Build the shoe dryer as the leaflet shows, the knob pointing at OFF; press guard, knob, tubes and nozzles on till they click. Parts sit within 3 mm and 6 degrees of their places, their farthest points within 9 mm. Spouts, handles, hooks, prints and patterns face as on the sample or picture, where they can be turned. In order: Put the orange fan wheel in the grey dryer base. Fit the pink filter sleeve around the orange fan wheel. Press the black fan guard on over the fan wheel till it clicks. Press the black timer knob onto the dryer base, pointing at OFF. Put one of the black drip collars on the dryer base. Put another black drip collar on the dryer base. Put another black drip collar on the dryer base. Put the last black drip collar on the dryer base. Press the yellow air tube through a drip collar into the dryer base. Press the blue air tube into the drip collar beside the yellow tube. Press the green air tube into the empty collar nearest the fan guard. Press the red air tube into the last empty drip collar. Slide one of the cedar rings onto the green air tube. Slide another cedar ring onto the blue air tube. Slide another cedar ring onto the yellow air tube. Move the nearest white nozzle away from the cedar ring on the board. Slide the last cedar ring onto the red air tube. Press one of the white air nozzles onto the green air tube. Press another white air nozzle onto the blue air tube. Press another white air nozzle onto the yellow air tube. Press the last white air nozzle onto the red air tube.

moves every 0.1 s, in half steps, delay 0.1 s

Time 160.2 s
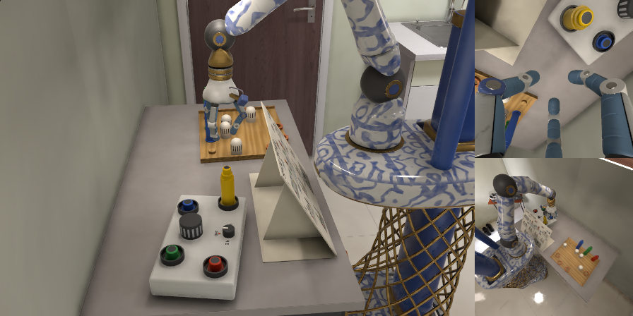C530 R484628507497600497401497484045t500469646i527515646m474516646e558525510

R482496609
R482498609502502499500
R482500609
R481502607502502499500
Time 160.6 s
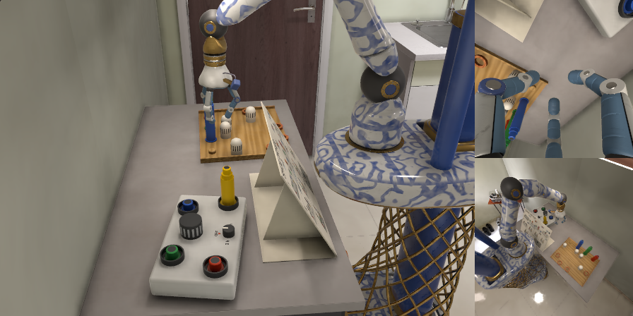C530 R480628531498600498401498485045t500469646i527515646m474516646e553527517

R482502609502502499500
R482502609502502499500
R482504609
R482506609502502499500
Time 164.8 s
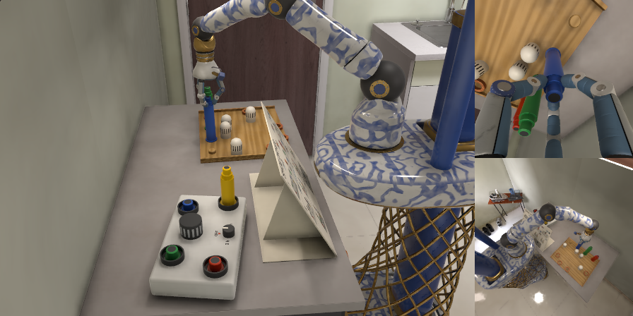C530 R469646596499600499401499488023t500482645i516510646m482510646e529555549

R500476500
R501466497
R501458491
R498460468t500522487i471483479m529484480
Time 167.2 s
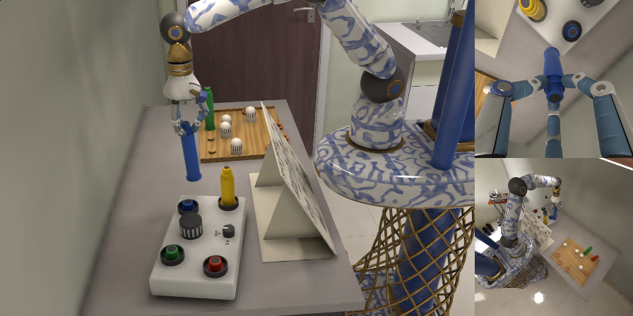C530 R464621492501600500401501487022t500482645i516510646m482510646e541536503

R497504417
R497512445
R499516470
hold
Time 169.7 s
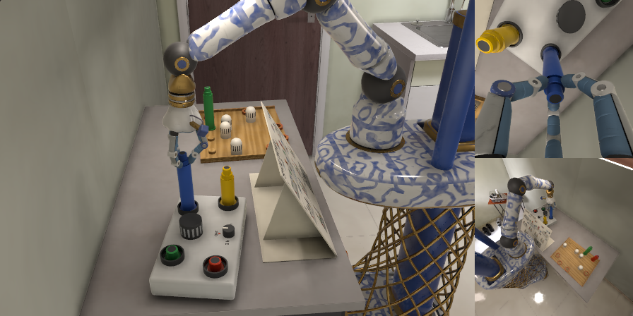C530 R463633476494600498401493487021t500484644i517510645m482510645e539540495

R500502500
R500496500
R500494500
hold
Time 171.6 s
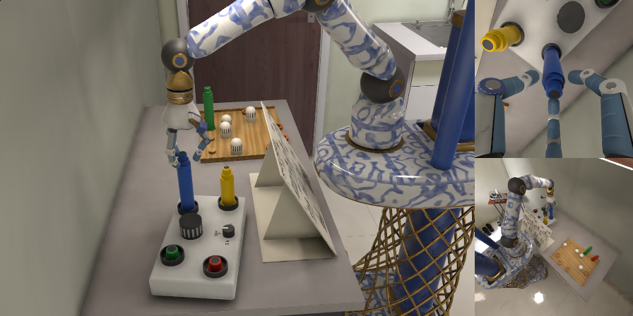C530 R463630476495600498401495487046t500469646i526515646m473515646e540539495

R501446530
R504456557
R503470583
R503482598
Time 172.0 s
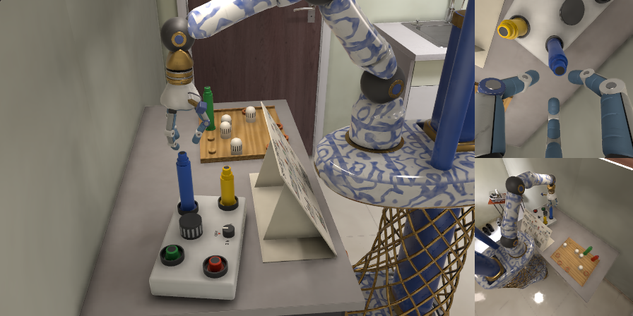C530 R463620482495600498401495487046t500469646i527515646m473515646e543536499

R504490606
R504496606
R504500606
R503504604502502499500
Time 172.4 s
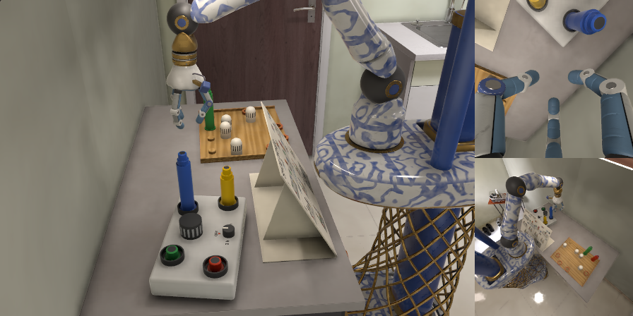C530 R463618504495600498401494487046t500469646i527515646m473515646e545533508

R503506604
R502508605
R502508607502500499500
R504508606e483510528
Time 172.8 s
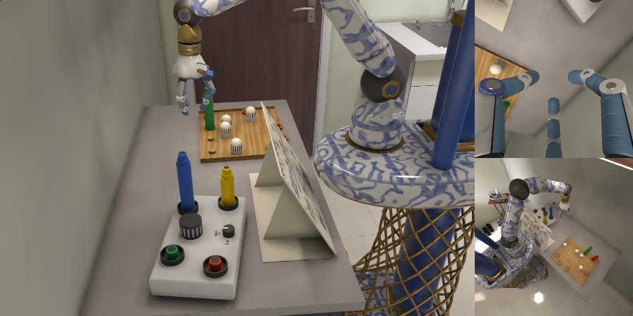C530 R464619526495600498401495487046t500469646i527515646m473515646e544532515

R503508604502502499500e482512529
R503510604
R503512604502502499500
R504512606
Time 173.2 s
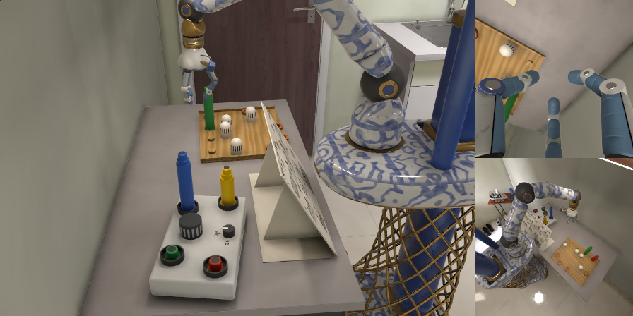C530 R464621548495600499401495488046t500469646i527515646m473515646e541535523

R503512604
R503514604502502499500
R503514604
R503514604
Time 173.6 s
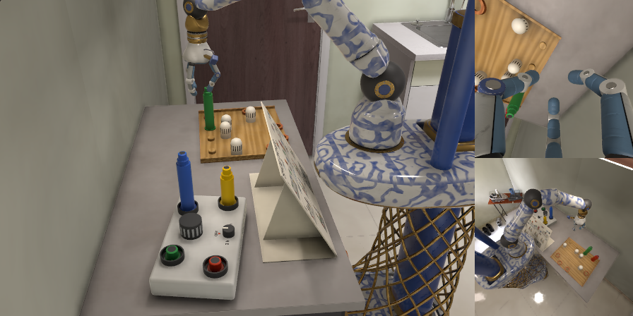C530 R465624571496600499401496489046t500469646i527515646m473515646e536540533

R505514604
R503516604503500501500
R503518602
R503520602
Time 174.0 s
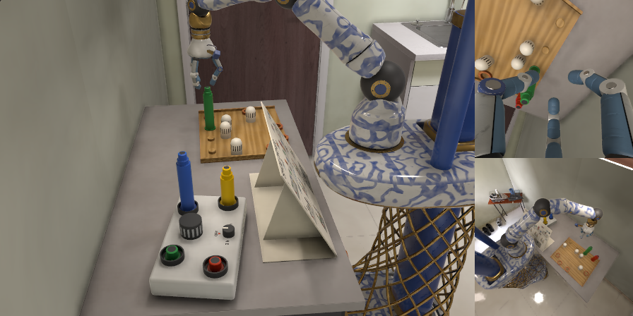C530 R466627593496600499401496489046t500469646i527515646m473515646e532549546

R502522596
R502524585
R502524564
R501524540
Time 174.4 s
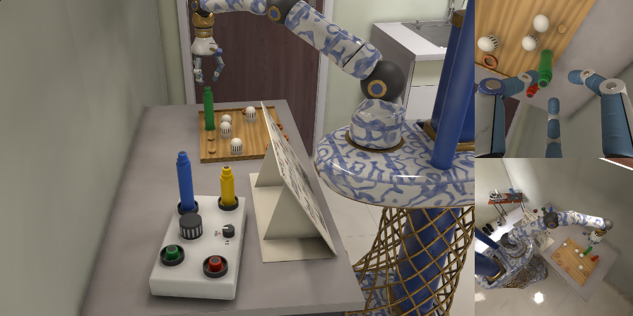C530 R466631613496600500401496489046t500469646i527515646m473515646e529563560

R501516519
R500508506
hold
hold
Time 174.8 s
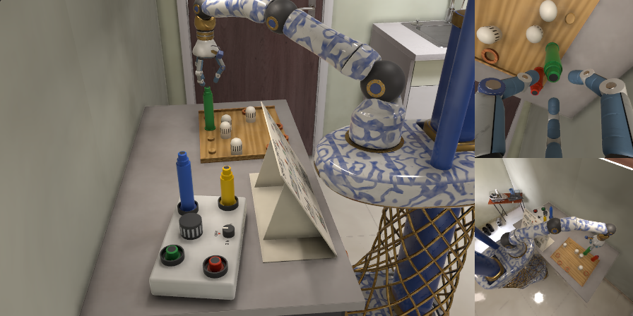C530 R466635619496600500401496489046t500469646i527515646m473515646e529569564

hold
R500512500502502499500
R499526498501504497500
R499540498
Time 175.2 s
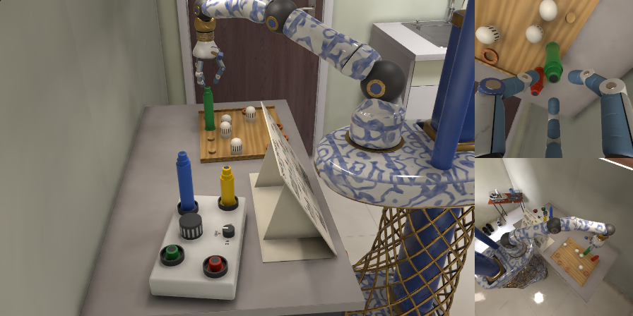C530 R466637619496600501401496490046t500469646i527515646m473515646e529569564

R498546501500500500500
R500538500
R500526500
R500510500
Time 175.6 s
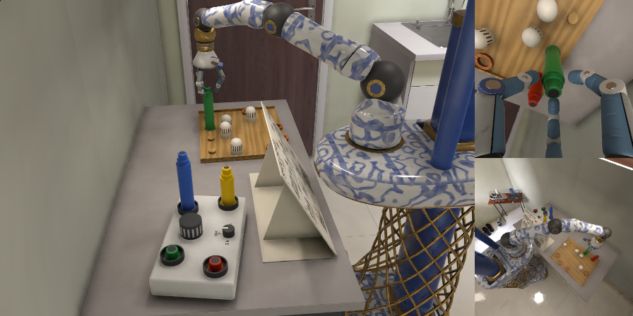C530 R466645619497600500400497491046t500469646i527515646m473515646e528571564

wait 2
R500500500
Rt500502500i498499500m502499500
Rt500505500i496498500m504498500
hold
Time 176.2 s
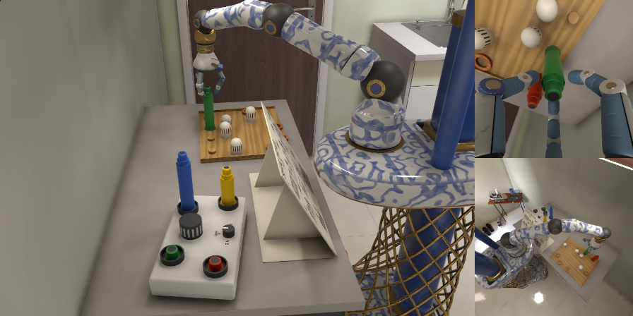C530 R466646619496600501401497491045t500469646i526515646m474515646e528572564

Rt500505500i496498500m504498500
Rt500504500i496497500m504498500
Rt500504500i496497500m504498500
Rt500504500i496497500m504498500
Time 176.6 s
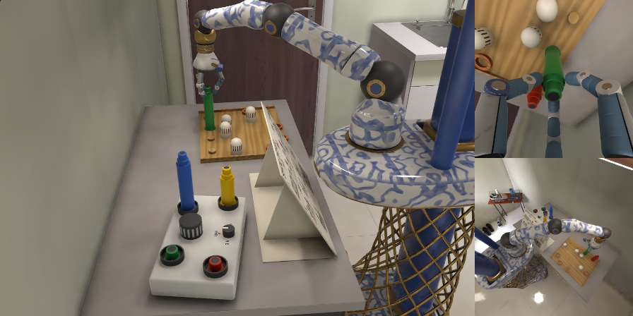C530 R466646619496600501401497491034t500475646i522513646m478513646e528572564

Rt500504500i496498500m504498500
Rt500504500i496498500m504498500
Rt500499500i499500500m502499500
Rt500511495i486492493m514492493
Rt500522488i472484481m527484481
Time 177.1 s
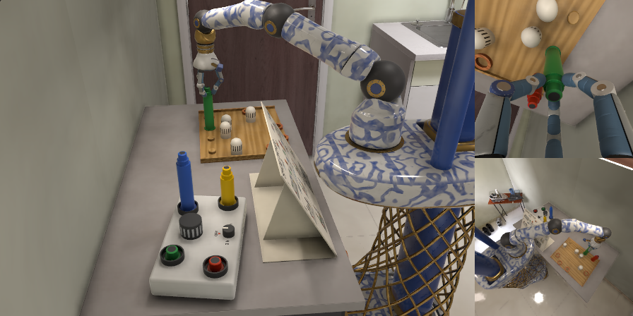C530 R466646619496600501401497491027t500478647i518511647m482511647e528572564

R500498500t500531481i464479470m536479470
R500488500t500529482m534480472
R500476500
R501464497t500528483
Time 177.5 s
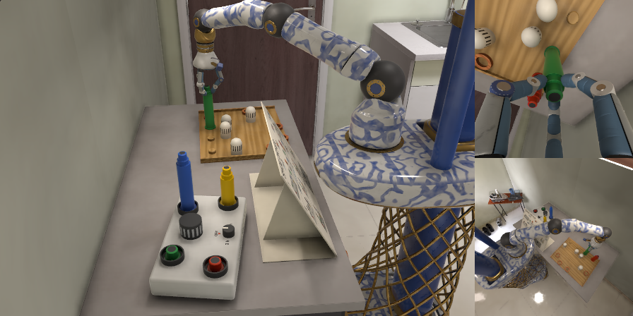C530 R466645619496600500401497491022t500481645i517510646m484510646e528572564

R498458490
R488462466
R479468442
R471474417500496500500
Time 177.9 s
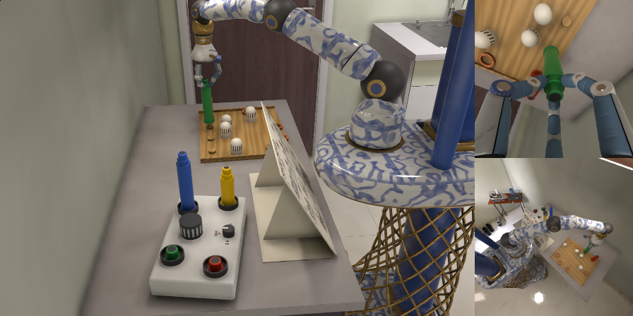C530 R465637614496600501401496491022t500482645i517510646m484510646e528567562

R467478403500494500500
R465482398499494498500
R465486398499492498500
R465488398500488500500e490478439
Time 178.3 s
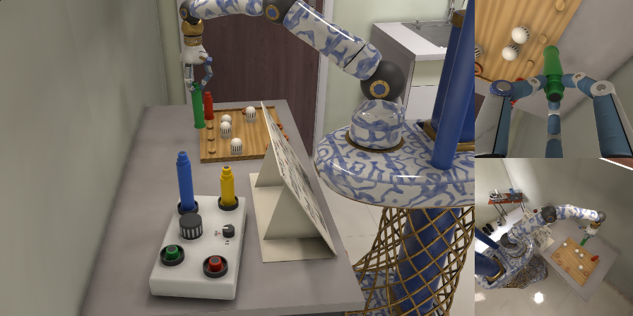C530 R458633594497600501401497487022t500482645i517510646m484510646e527559550

R465486398500488500500
R464488396498488501500
R465488398498486501500
R469490398499486498500
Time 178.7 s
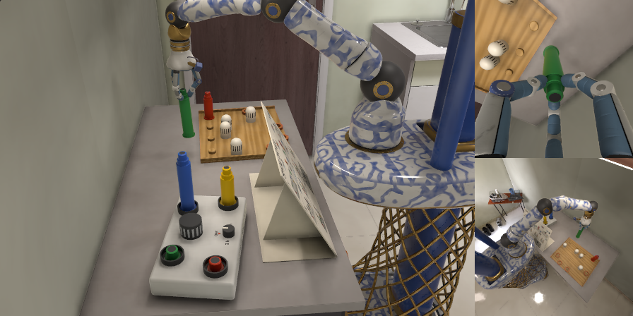C530 R450630572496600500403496478022t500482645i517510646m484510646e525555538

R471490395499486498500
R475490396498486501500
R479488394498486501500t500527484
R482488393500486500500
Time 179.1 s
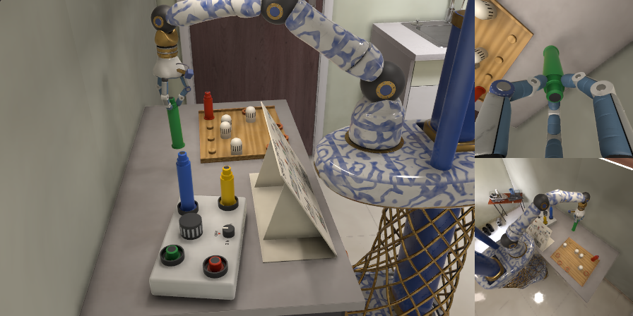C530 R445628550497600500405497468022t500482645i517510646m484510646e524553528

R485490394500488500500
R489490392500488500500
R493488393498486501500
R498488393498486501500
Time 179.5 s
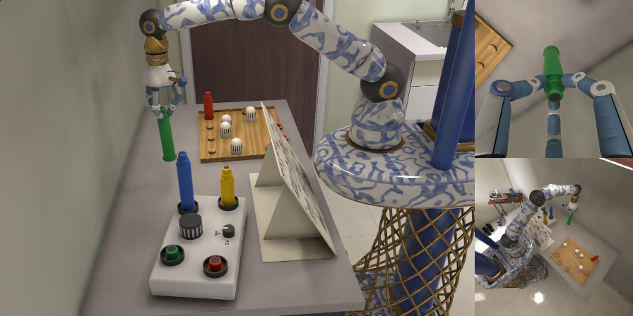C530 R442626527497600500409497459022t500481645i517510646m484510646e524552518

R501490392499486498500
R503490391499486498500
R508490391500486500500
R514488395498486501500
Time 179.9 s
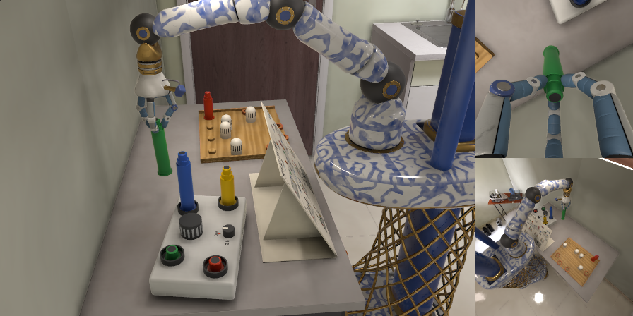C530 R442624504498600499414498450022t500481645i517510646m484510646e525552509

R517488394498486501500
R518490396500488500500
R522490394500488500500e511502448
R524490393500486500500
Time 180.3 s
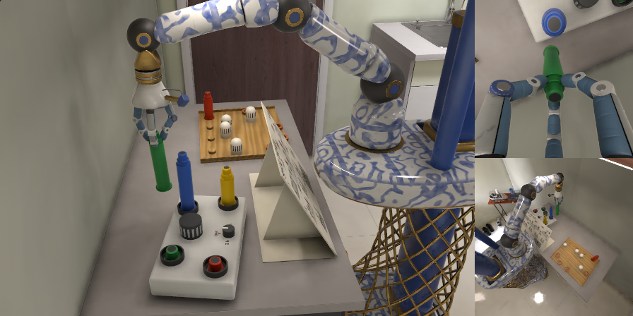C530 R446622481497600499419497442022t500481645i517510646m484510646e527551500

R526490393498486501500
R526492394498490501500
R526494394499492498500
R526496394499494498500
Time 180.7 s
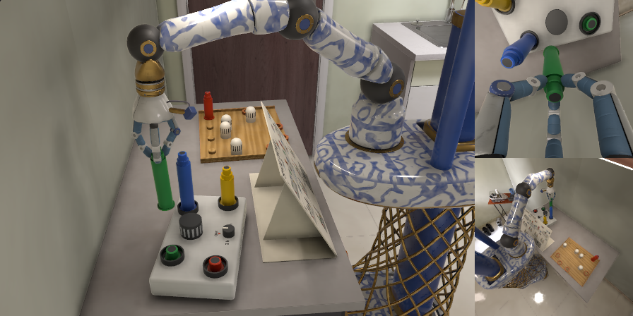C530 R452620459497600499424497435022t500481645i517510646m484510646e530552489

R524500395500494500500
R522504405
R520510421
R513516447t500526485i464479470m535480472
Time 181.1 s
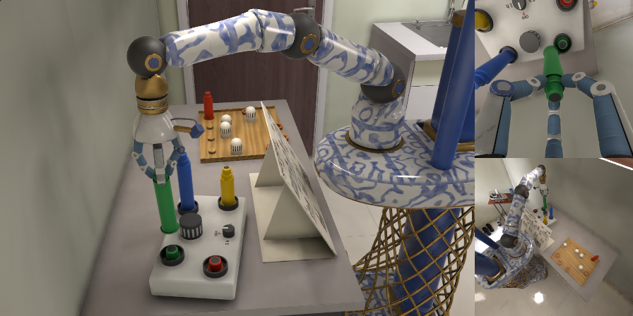C530 R457620438498600499427498432022t500481645i517510646m484510646e530560479

R507518469
R502512488
R501504497
hold
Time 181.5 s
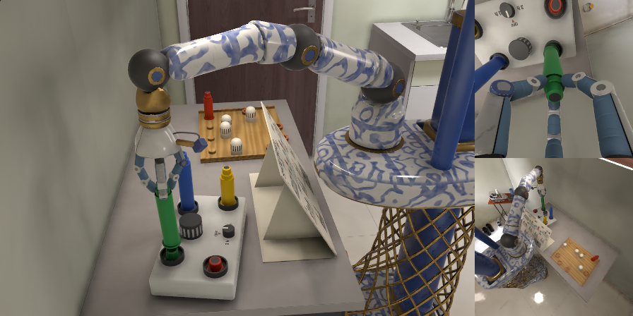C530 R459624432498600499427498432022t500481645i517510646m484510646e529565475

hold
R499512503496500502500
R501522502493500503500
R501524502
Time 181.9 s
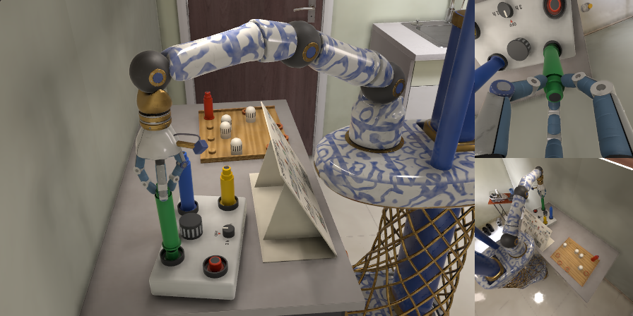C530 R459625432497600497427496432022t500481645i517510646m484510646e530564476

R501522502496500502500
R500528500
R501530502
R500528500
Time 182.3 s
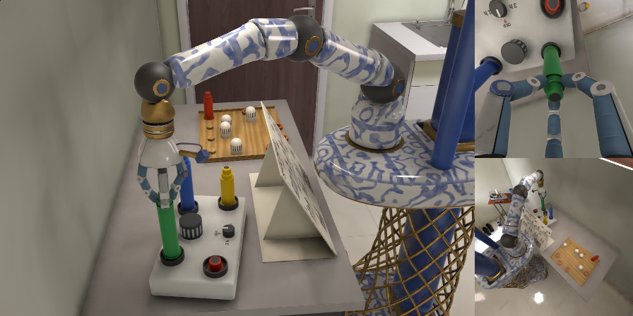C530 R459631432496600495427494432022t500481645i517510646m484510646e531561477

R500524500
R500526500
R500532500
R498532501t500527483i465480471m534479472
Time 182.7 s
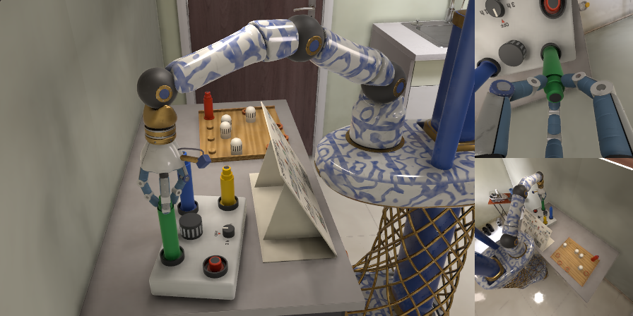C530 R459633432495600494427493432022t500482645i517510646m484510646e531561476

R497532499
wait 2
R497522499
R497512499
R497502499
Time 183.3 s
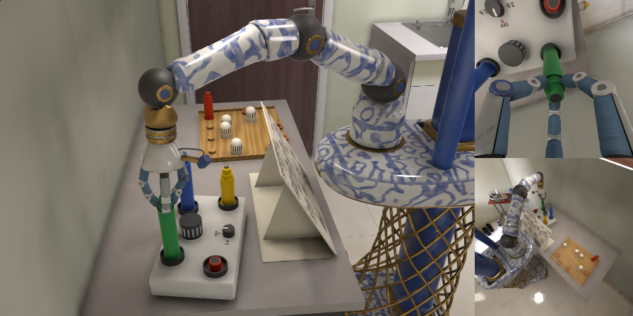C530 R459633432495600494427492432022t500482644i517510646m484511646e531561477

R499496498502500499500
R500494500
hold
hold
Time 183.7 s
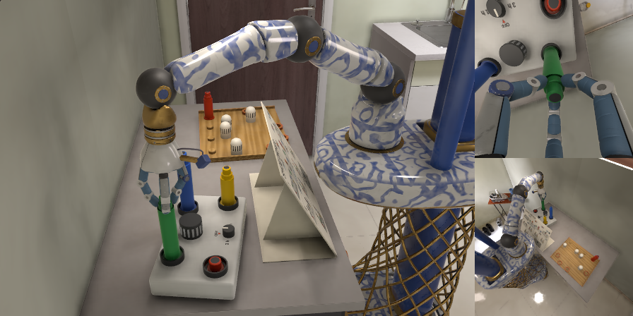C530 R459633432496600495427494432022t500482644i517510646m484510646e531561476

Rt500515494i480489489m519488489
Rt500501500i499500500m501500500
Rt500499500i501500500m499501500
Rt500499499i501501500m499501500
R500498500t500499499i501501499m499501499
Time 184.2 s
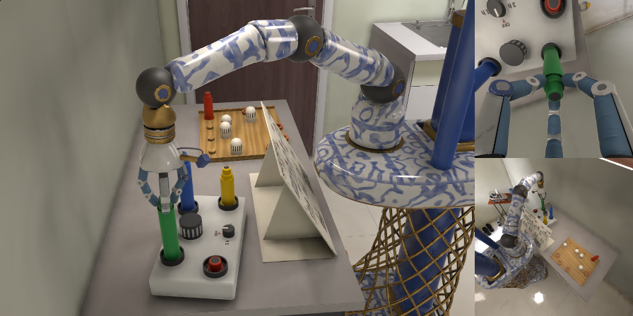C530 R459632432496600495427494432026t500479646i519511647m483511646e531561476

Rt500498499i502501499m498501499
Rt500490501i509505500m491505500
Rt500487501m490505500
Rt500491502m492504501
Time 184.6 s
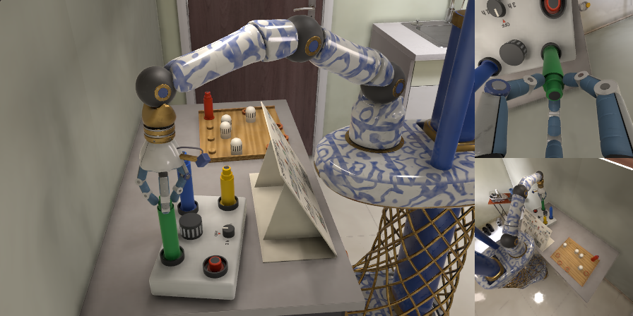C530 R459632432496600495427494432032t500476645i521512646m480513646e531561476

hold
hold
Rm499500500
R500492500m499500500
R500476500
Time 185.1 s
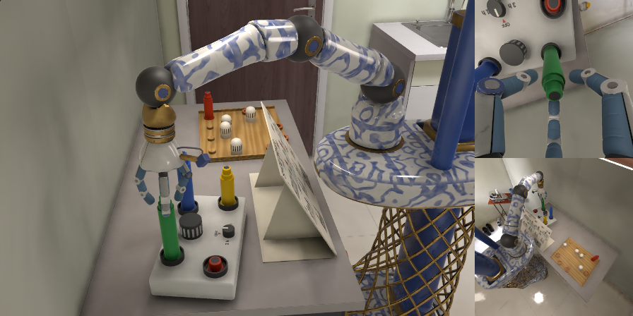C530 R459632432496600495427494432049t500467647i528516646m472516646e531561476

R500460504
R501450513
R501450534
R502462564
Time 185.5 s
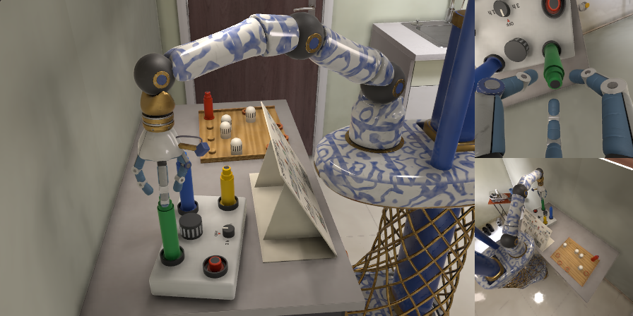C530 R459625433496600495427494432050t500467647i528516646m472516646e531559478

R504476589
R504488606503500501500
R505496613
R505500613504500500500
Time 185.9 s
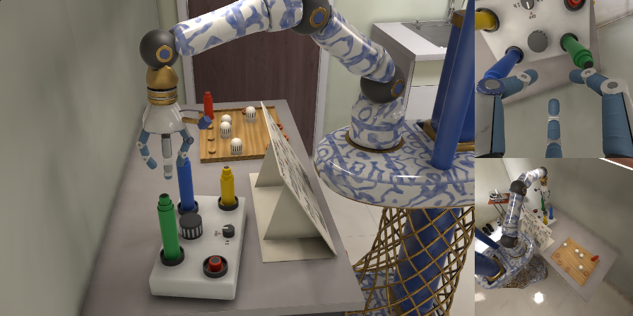C530 R459619450495600495427493432050t500467647i528516646m472516646e536547487

R506502610505500502500e521464537
R505504608505500502500
R506506610505500502500
R504508611505498502500
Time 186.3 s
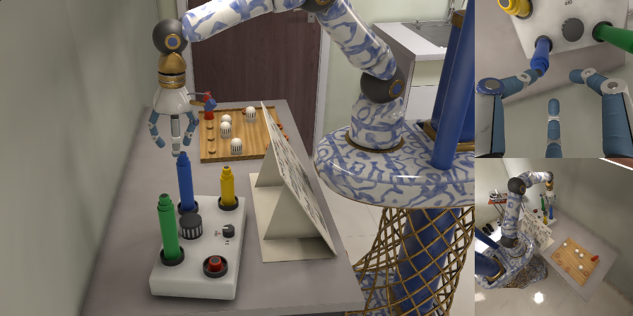C530 R460620473493600498427493432050t500467647i528516646m472516646e540539496

R504508611505498502500
R505510608505500502500
R503512609507500501500
R503512609507500501500
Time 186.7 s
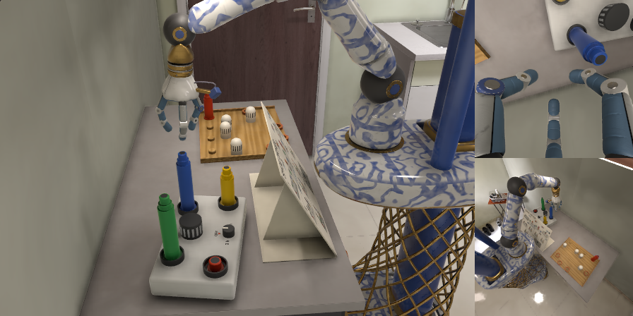C530 R460622497491600501427494431050t500467647i528516646m472516646e543535505

R504512611506500504500
R506512610506500504500
R506512610505498502500
R503512609505498502500
